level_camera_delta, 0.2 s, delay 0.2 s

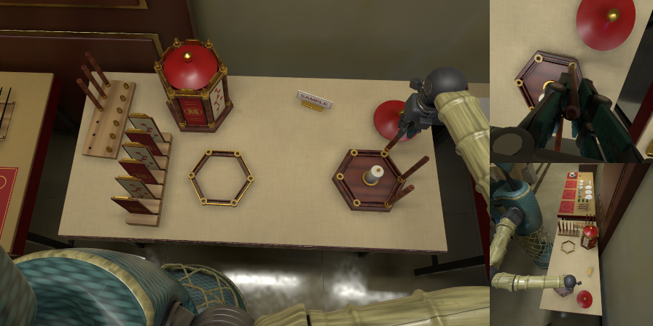R 447 1010 472, 0 100 1, 99 0 -12, 13. Base. Camera 1252, -1 94 34, 100 1 0

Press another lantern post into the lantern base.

R502522500500500500487 B500500500
